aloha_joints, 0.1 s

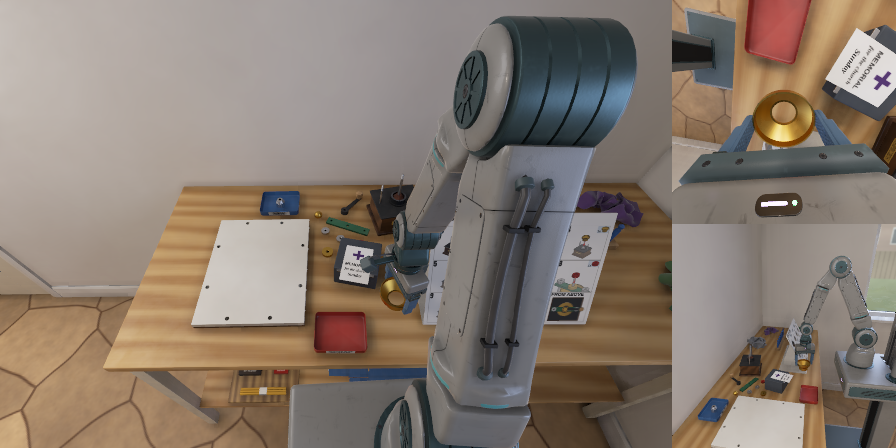R joints 6 22 3 142 -3 17 73, 370 -18 132, 0 0 -100, 96 28 0, 83. Torso joints 591. Base. Head -3 49. Camera 2 146 800, 66 -3 -75, -5 -100 0
[0.107, 0.376, 0.049, 2.478, -0.052, 0.288, 1.279, 0.76, 0.591, 0.000, 0.000, 0.000, -0.051, 0.849]

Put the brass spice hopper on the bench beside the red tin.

[0.088, 0.571, 0.026, 2.467, -0.056, 0.105, 1.268, 0.67, 0.591, 0.000, 0.000, 0.000, -0.051, 0.849]
